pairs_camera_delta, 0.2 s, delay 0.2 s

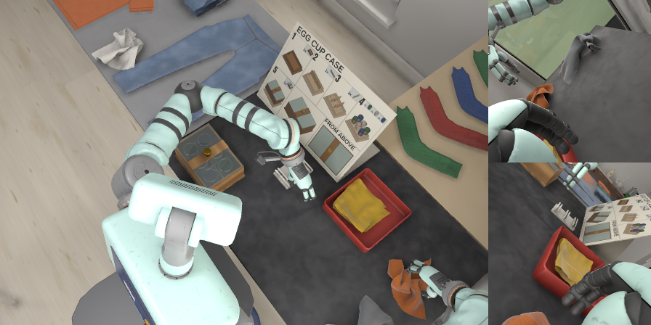R 444 306 1065, -2 40 92, -41 -84 36, 44, tips 13 11 104, 17 68 105, 4 68 105. L 155 80 1179, 3 46 89, -62 -69 38, 42, tips 13 -12 105, 18 -67 105, 4 -67 106. Base. Camera 1228, 0 -43 -90

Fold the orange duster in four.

R: position x=+19 y=+46 z=+6 rotation rx=-0.3 ry=+0.0 rz=+0.0 grip=+1 thumb thumb_x=+0 thumb_y=+0 thumb_z=+0 index index_x=+0 index_y=+0 index_z=+0 | L: position x=-24 y=+0 z=+3 rotation rx=-0.1 ry=-0.2 rz=+0.2 grip=+3 thumb thumb_x=+0 thumb_y=+2 thumb_z=+0 index index_x=+0 index_y=-2 index_z=+0 middle middle_x=+0 middle_y=-1 middle_z=+0 | base forward=+0 left=+0 turn_left=+0.0
